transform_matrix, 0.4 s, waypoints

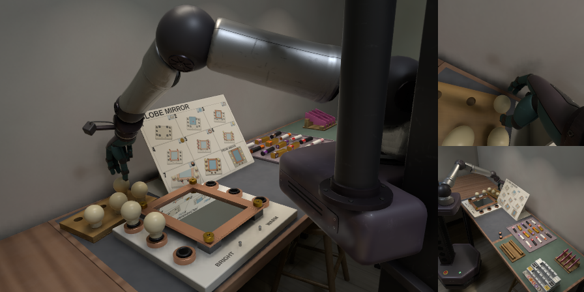R 533 503 93, -1 0 -100, 91 42 -1, 57, tips 15 11 124, 24 83 125, 6 82 125, -10 40 66, -21 39 59. Base. Camera -377 409 436, 93 -22 -31, -25 -97 -6
matrix: -0.420 0.907 -0.005 0.533 0.907 0.420 -0.002 0.503 0.000 -0.006 -1.000 0.093; gripper: 0.057; thumb: 0.015 0.011 0.124; index: 0.024 0.083 0.125; middle: 0.006 0.082 0.125; ring: -0.010 0.040 0.066; little: -0.021 0.039 0.059
base: 0.000 0.000 0.000

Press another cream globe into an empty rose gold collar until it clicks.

matrix: -0.418 0.909 -0.003 0.536 0.909 0.418 0.003 0.503 0.004 -0.001 -1.000 0.088; middle: 0.006 0.083 0.125; ring: -0.010 0.040 0.065; little: -0.021 0.040 0.059
base: 0.000 -0.001 0.000
